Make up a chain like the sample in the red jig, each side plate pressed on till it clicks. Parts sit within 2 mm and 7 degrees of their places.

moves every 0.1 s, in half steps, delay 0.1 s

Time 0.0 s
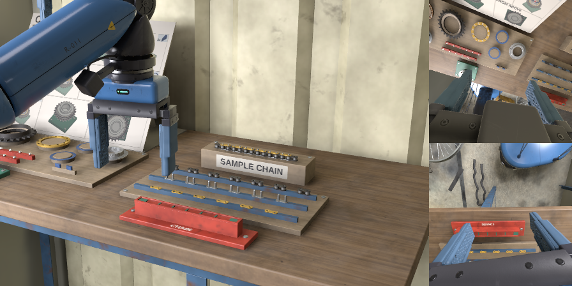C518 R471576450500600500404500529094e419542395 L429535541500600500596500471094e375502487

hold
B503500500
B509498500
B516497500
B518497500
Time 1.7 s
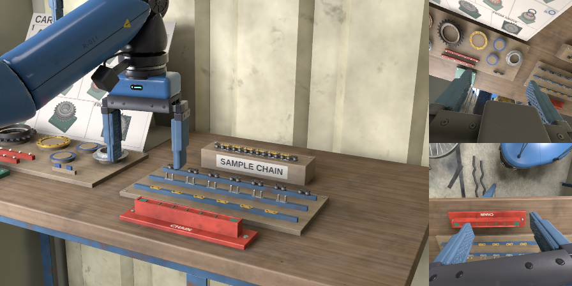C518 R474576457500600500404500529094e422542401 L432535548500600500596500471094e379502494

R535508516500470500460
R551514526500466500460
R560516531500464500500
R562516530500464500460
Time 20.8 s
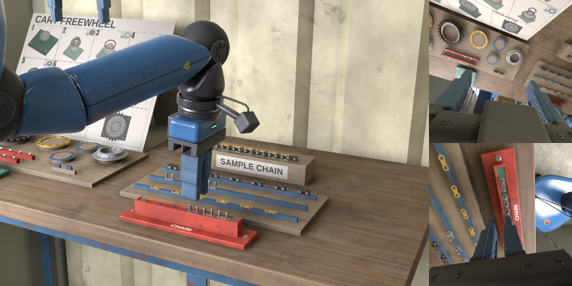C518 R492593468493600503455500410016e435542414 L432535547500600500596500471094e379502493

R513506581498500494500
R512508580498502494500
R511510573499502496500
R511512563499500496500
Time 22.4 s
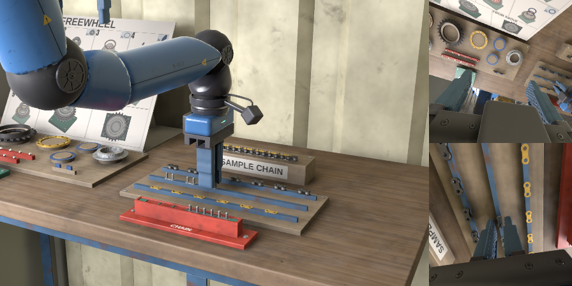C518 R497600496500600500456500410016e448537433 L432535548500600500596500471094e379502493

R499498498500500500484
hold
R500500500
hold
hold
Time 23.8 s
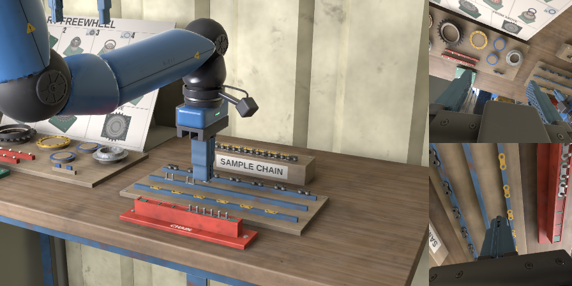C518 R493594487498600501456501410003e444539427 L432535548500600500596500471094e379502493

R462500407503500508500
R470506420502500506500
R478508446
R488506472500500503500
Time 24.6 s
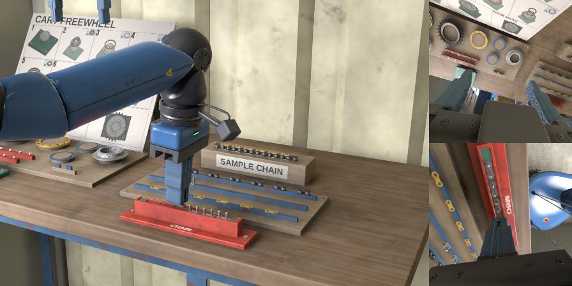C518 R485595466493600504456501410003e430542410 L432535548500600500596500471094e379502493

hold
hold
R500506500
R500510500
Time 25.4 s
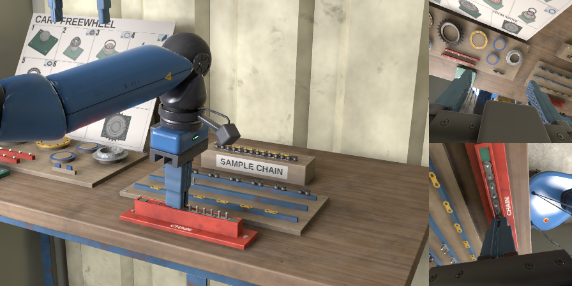C518 R484597466493600504456501410003e430542409 L432535548500600500596500471094e379502493

hold
hold
R502502499
hold
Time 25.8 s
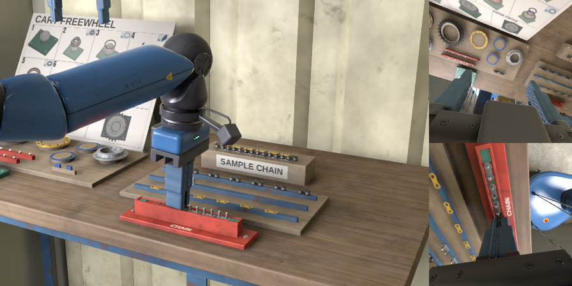C518 R485597465493600504456500410013e430542410 L432535547500600500596500471094e379502493

hold
R500498500
hold
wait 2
R500486500
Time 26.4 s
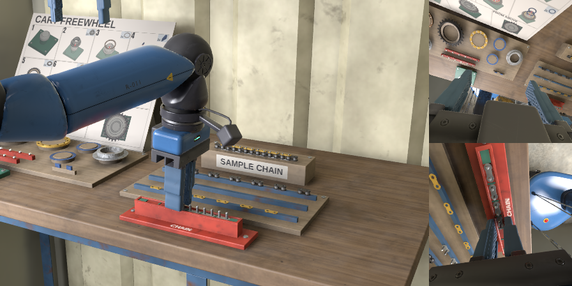C518 R485597465493600504456500410016e430542410 L432535547500600500596500471094e379502493

R500474503
R501478524499500498500
R503490552498502497500
R503498572496502495500
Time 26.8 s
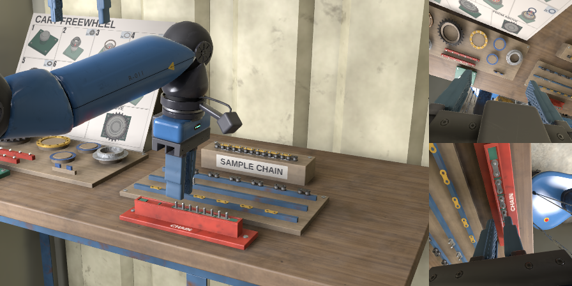C518 R485593469494600504455500411016e431542411 L432535547500600500596500471094e379502493

R505502583498500494500
R504506586499500496500
R503508584499502496500
R502510577499502496500
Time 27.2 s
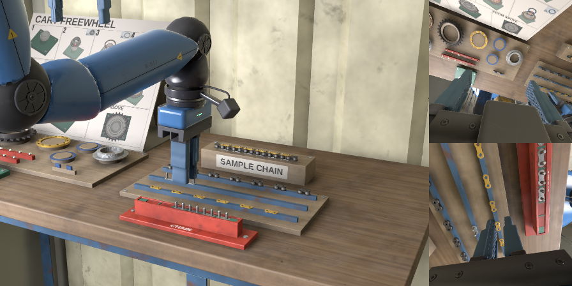C518 R487594487497600501455500411016e439541421 L432535548500600500596500471094e379502493

R501510566499502496500
R502508544
R501506524500500497500
R500502510
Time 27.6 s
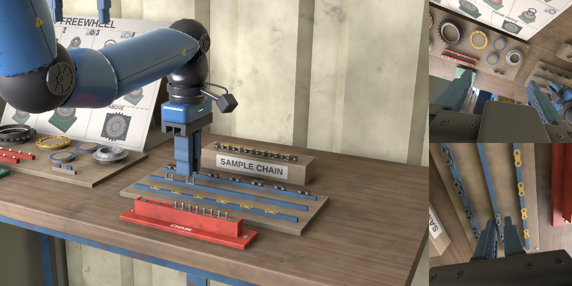C518 R487596500500600500454500411016e444538432 L432535548500600500596500471094e379502493

hold
hold
hold
R499512498500498500500
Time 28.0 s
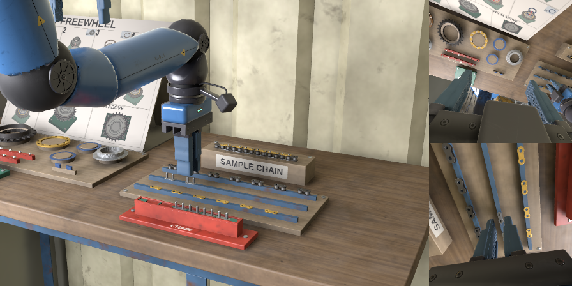C518 R487597501501600500454501411016e444537433 L432535547500600500596500471094e379502493

R499522498500496500500
R500518500
R500508500
hold
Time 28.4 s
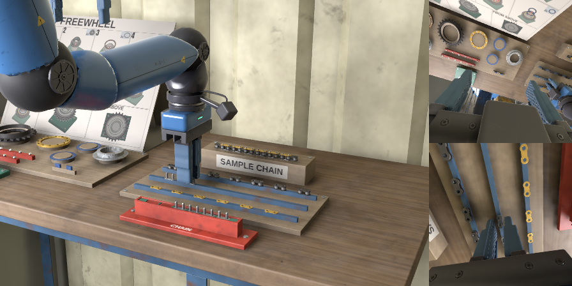C518 R487600501500600500455500411016e444537433 L432535548500600500596500471094e379502493

hold
R499500498500500500484
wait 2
R500498500
hold
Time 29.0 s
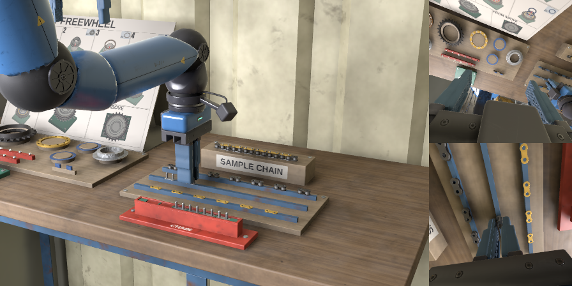C518 R487600501501600500455500411004e444537433 L432535548500600500596500471094e379502493

hold
hold
hold
R500486500
R498474494
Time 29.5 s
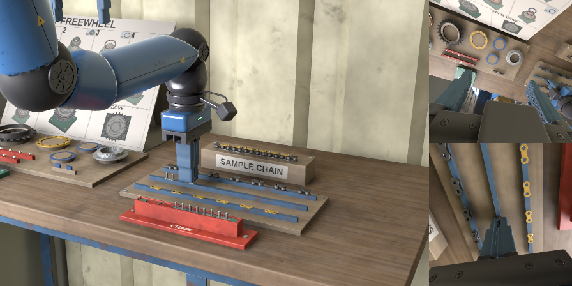C518 R487600500500600500455500411003e444537433 L432535548500600500596500471094e379502493

R491472466500500503500
R484478434502500506500
R478486411503500508500
R475492397503500508500
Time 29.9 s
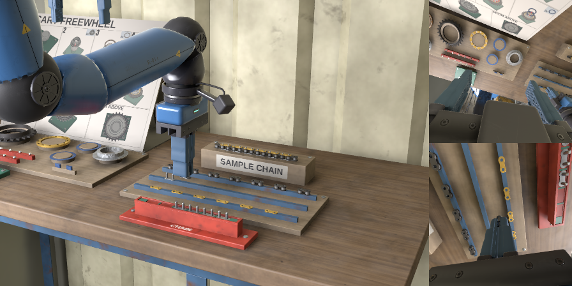C518 R485594491498600502455501411003e441539426 L432535548500600500596500471094e379502493

R476498402502500506500
R479504415502500506500
R485508443
R494508469
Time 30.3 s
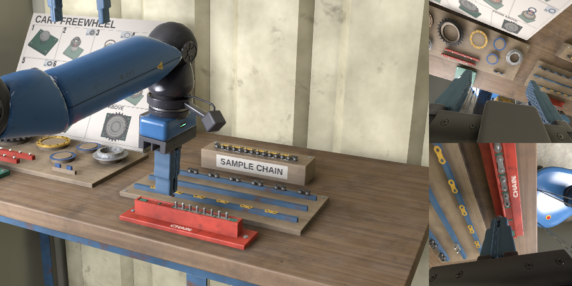C518 R479594471493600505455501411003e431542411 L432535547500600500596500471094e379502493

R497504487498500501500
hold
hold
hold
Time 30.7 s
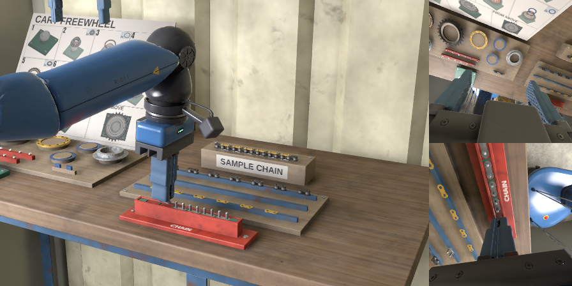C518 R479595469492600504455500411003e428542408 L432535548500600500596500471094e379502493

R500504500
R500510500
R500508500
R502504499
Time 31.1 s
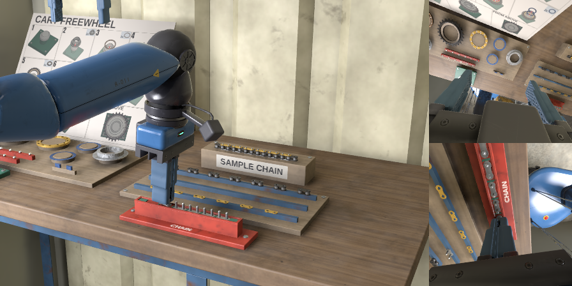C518 R479596468492600504455500411003e428542408 L432535547500600500596500471094e379502493

R503502498
R503500498500500500513
hold
hold
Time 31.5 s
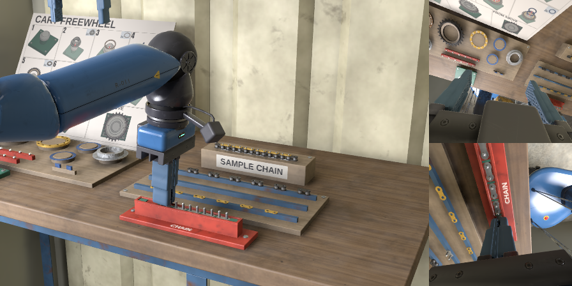C518 R479597468492600504455500411003e428542408 L432535548500600500596500471094e379502493

hold
hold
R500500500
hold
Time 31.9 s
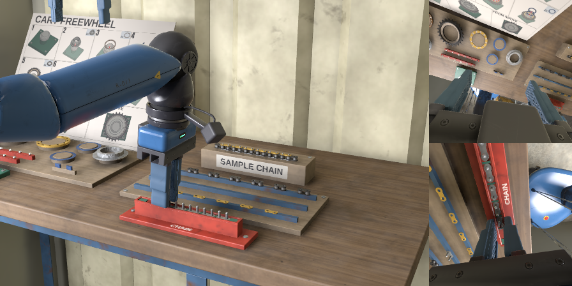C518 R479597468492600504455500411016e428542408 L432535547500600500596500471094e379502493

hold
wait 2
R500486500
R501474504
R498478527499500498500
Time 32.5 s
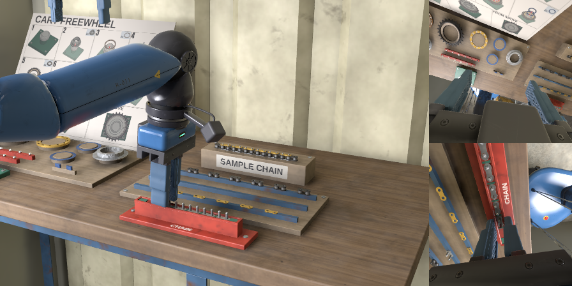C518 R479596468492600504455500411016e428542408 L432535548500600500596500471094e379502493

R495490555498500497500
R494498576499500496500
R494502586499502496500
R495506591498502494500
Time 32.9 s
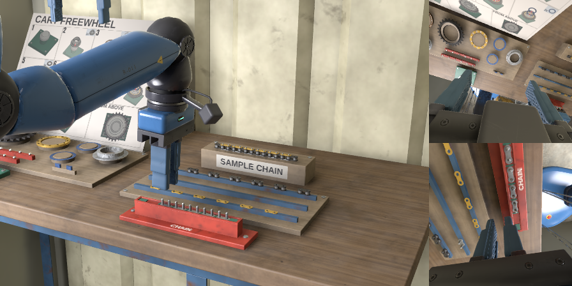C518 R479593479495600503455500411016e433542414 L432535547500600500596500471094e379502493

R495510588498500494500
R493510582499500496500
R493510569499502496500
R496510547
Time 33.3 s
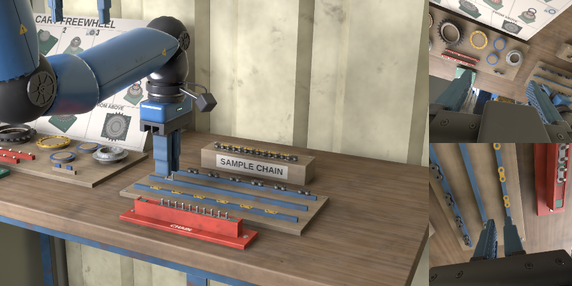C518 R478595499499600501455500411016e440539428 L432535548500600500596500471094e379502493

R498506527
R500502510500500500500
hold
R499500498
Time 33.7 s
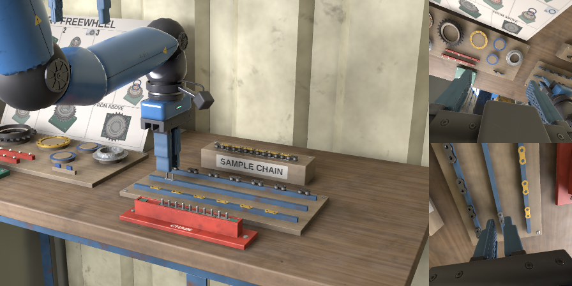C518 R478597506500600500454500411016e442537434 L432535548500600500596500471094e379502493

hold
hold
R499510498500498500500
R499520498500496500500
R499518498500496500500
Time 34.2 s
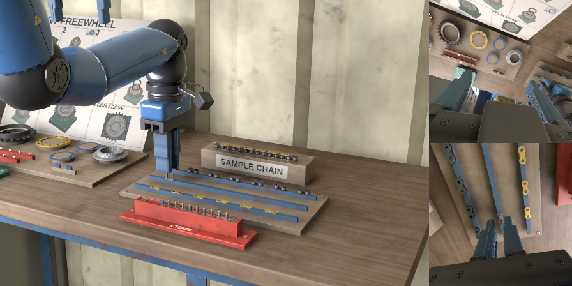C518 R477598506500600500454500411016e442537434 L432535548500600500596500471094e379502493

hold
R500502500
R500500500500500500484
hold
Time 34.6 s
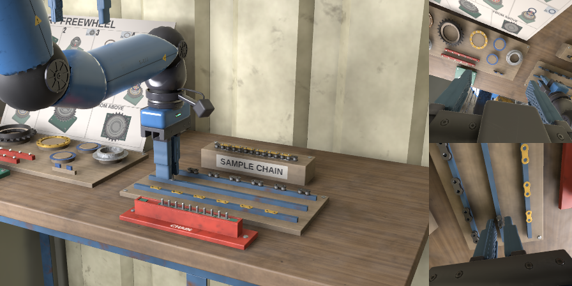C518 R477600505500600500456500410016e441537434 L432535548500600500596500471094e379502493

hold
hold
hold
hold
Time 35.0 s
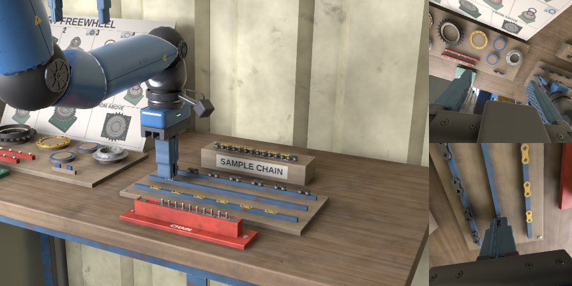C518 R477600506500600500456500410004e442537434 L432535548500600500596500471094e379502493

hold
hold
R500486500
R499474496
R496474472501500502500
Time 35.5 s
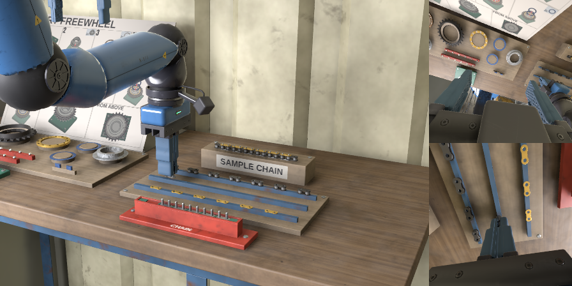C518 R477598506500600500456500410003e442537434 L432535548500600500596500471094e379502493

R495480448502500503500
R493486429504500505500
R491490421502500506500
R491494418501500504500
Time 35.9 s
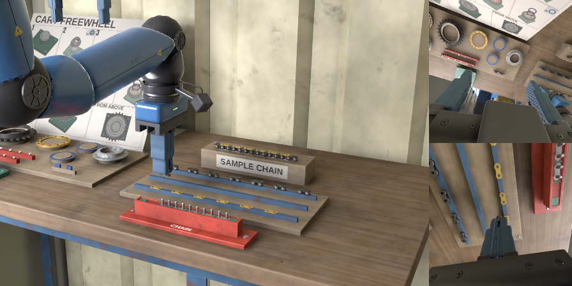C518 R476594493498600502456501410003e438540425 L432535548500600500596500471094e379502493

R491498418501500504500
R492504425501500504500
R492506435501500504500
R495506455
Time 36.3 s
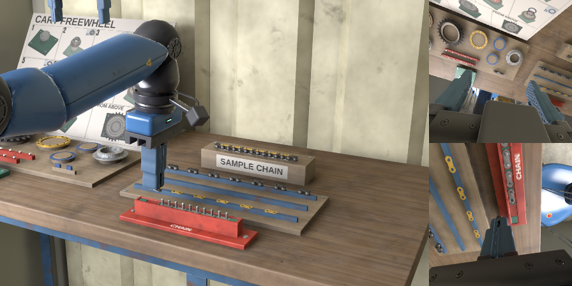C518 R474594476494600504456501410003e431542411 L432535547500600500596500471094e379502493

R499506476500500503500
R500504490
hold
hold
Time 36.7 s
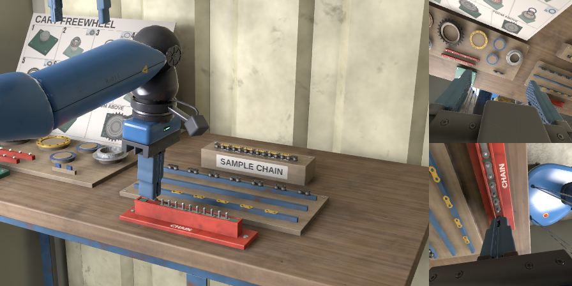C518 R473595471492600504456500410003e427542407 L432535547500600500596500471094e379502493

hold
R500504500
R500510500
R500508500
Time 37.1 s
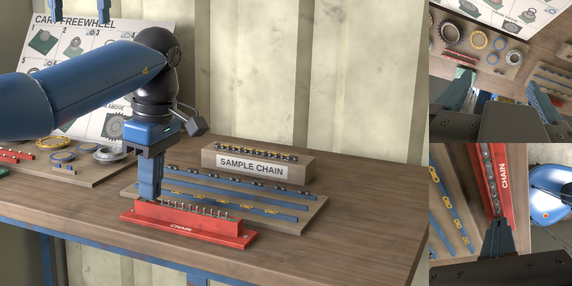C518 R473596471492600504456500410003e427542407 L432535548500600500596500471094e379502493

R500504500
R502502499
R503502498500500500513
R503502498
hold
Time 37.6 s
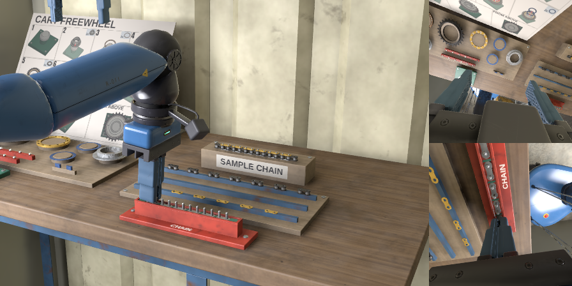C518 R473597471492600504456500410003e427542407 L432535547500600500596500471094e379502493

hold
hold
hold
hold
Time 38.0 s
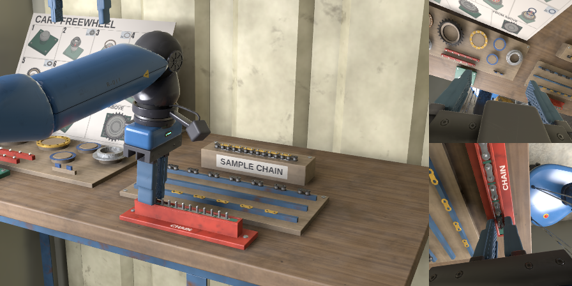C518 R474597471492600504456500410016e427542407 L432535547500600500596500471094e379502493

hold
hold
R500486500
R501474504
R504480528500502497500
